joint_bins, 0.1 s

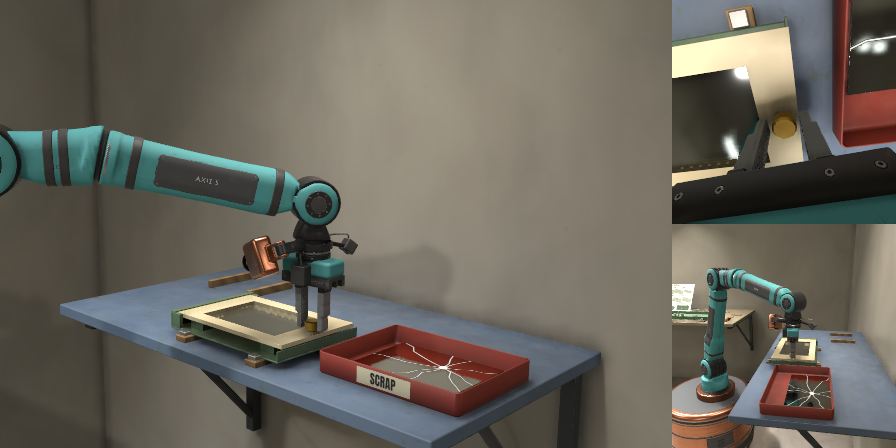R joints 26 11 92 0 77 141, 692 -307 63, 0 0 -100, 23 -97 0, 37. Base. Camera -182 -1445 492, 62 76 -17, 78 -63 1

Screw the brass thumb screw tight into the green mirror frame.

128 128 128 128 128 89 85 128 128 128
